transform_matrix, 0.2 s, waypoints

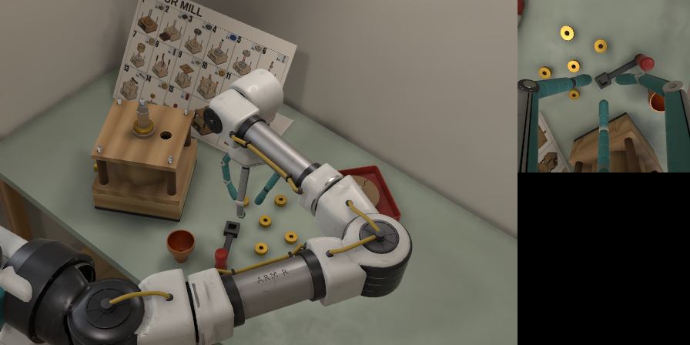R 543 -141 125, 0 1 -100, -74 67 1, 40, tips 0 -27 199, 23 13 200, -23 13 199. Camera -316 -581 1272, 61 29 -74, 50 -86 7
matrix: -0.673 -0.740 -0.004 0.543 -0.740 0.673 0.008 -0.141 -0.003 0.009 -1.000 0.125; gripper: 0.040; thumb: 0.000 -0.027 0.199; index: 0.023 0.013 0.200; middle: -0.023 0.013 0.199

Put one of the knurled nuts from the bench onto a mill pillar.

matrix: -0.505 -0.863 0.001 0.540 -0.863 0.505 0.001 -0.178 -0.001 0.000 -1.000 0.078; middle: -0.023 0.013 0.200
